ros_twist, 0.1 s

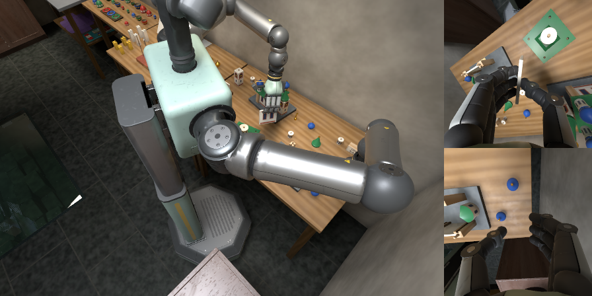R 524 -321 973, 1 0 -100, 36 -93 0, 39, tips 0 -29 145, 23 27 147, 0 28 147, -23 28 146. L 407 98 1017, -20 -25 -95, 17 94 -29, 0, tips 0 11 144, 23 -6 146, 0 -6 146, -23 -6 146. Base. Camera -33 -574 1865, 16 54 -82, 93 -36 -5

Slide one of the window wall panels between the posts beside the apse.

right_twist: {linear: {x: -0.001, y: -0.005, z: -0.001}, angular: {x: 0.00, y: 0.00, z: 0.00}}
right_gripper: {position: 0.039}
right_thumb: {thumb_x: 0.000, thumb_y: 0.000, thumb_z: 0.000}
right_index: {index_x: 0.000, index_y: 0.000, index_z: 0.000}
right_middle: {middle_x: 0.000, middle_y: 0.000, middle_z: 0.000}
right_ring: {ring_x: 0.000, ring_y: 0.000, ring_z: 0.000}
left_twist: {linear: {x: 0.064, y: -0.237, z: 0.015}, angular: {x: 0.05, y: 0.16, z: 0.62}}
left_gripper: {position: 0.000}
left_thumb: {thumb_x: 0.000, thumb_y: 0.000, thumb_z: 0.000}
left_index: {index_x: 0.000, index_y: 0.000, index_z: 0.000}
left_middle: {middle_x: 0.000, middle_y: 0.000, middle_z: 0.000}
left_ring: {ring_x: 0.000, ring_y: 0.000, ring_z: 0.000}
cmd_vel: {linear: {x: 0.000, y: 0.000}, angular: {z: 0.00}}
